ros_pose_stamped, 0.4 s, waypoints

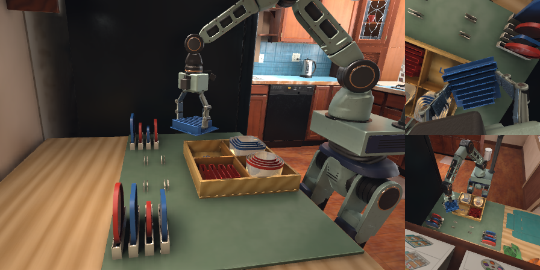R 561 -166 135, 0 0 -100, 61 -79 0, 117. Base. Camera 718 786 408, -20 -93 -32, -98 19 4
pose: {position: {x: 0.5606, y: -0.1657, z: 0.1348}, orientation: {x: -0.946, y: -0.323, z: -0.003, w: 0.000}}
gripper: {position: 0.1166}
base: {forward: 0.0000, left: 0.0000, turn_left: 0.000}

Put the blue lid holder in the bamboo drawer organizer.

pose: {position: {x: 0.5356, y: -0.0985, z: 0.1298}, orientation: {x: -0.997, y: -0.081, z: 0.002, w: 0.001}}
gripper: {position: 0.1068}
